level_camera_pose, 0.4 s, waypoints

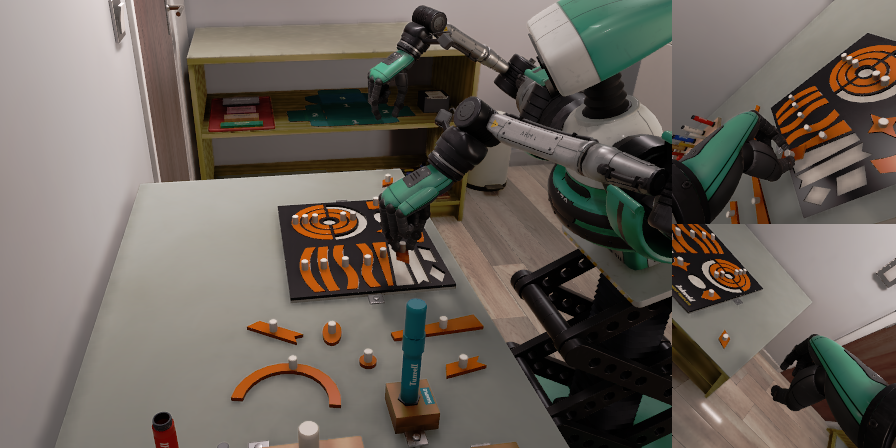R 117 434 1314, 0 100 0, -92 0 -40, 15, tips 15 25 124, 15 68 125, 6 44 74, -9 40 65, -21 39 59. L 105 479 807, 2 100 -1, 98 -1 18, 1, tips 15 -34 124, 16 -56 125, 7 -45 65, -10 -42 58, -22 -41 52. Base. Camera 550, 0 48 88, 100 0 0
R529609578500600500408500460015t500500500i500500500m500500500r500500500l500500500 L526620452502600499598499518001t500500500i500500500m500500500r500500500l500500500 B500500500

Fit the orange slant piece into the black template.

R529609578500600500408500460016r500499500 L539625467504600499593497536001t501493498i501507498m500501500l501500501
